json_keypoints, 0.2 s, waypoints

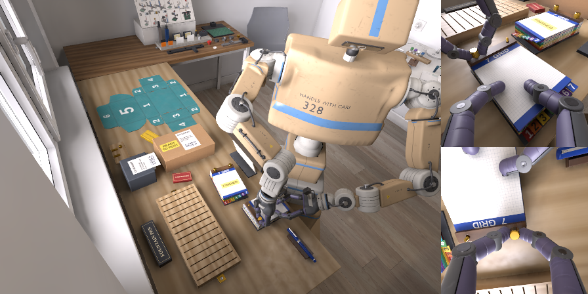R 423 -157 54, 0 0 -100, 84 55 0, 8, tips 0 -13 145, 0 12 146. L 349 -94 45, 10 -87 -49, -99 -11 1, 24, tips 0 21 146, 0 -20 147. Base. Camera 926 -235 914, -68 -13 -72, -25 96 7
{"right": {"points": [423.9, -156.5, 174.4, 411.6, -164.2, 54.4, 435.3, -148.9, 54.3], "thumb": [0.0, -12.5, 145.2], "index": [0.0, 12.3, 145.8]}, "left": {"points": [337.3, 10.4, 104.2, 326.9, -96.1, 45.5, 370.7, -91.1, 45.2], "thumb": [0.0, 20.6, 146.0], "index": [0.0, -20.1, 146.6]}, "base": [0.0, 0.0, 0.000]}

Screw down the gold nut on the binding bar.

{"right": {"points": [423.9, -156.3, 174.1, 413.4, -157.0, 54.2, 433.3, -155.2, 54.1], "thumb": [0.0, -4.8, 142.3], "index": [0.0, 1.2, 140.8]}, "left": {"points": [336.7, 10.8, 99.3, 324.2, -95.1, 39.1, 372.1, -89.6, 38.9], "thumb": [0.0, 21.6, 146.1], "index": [0.0, -22.2, 148.3]}}
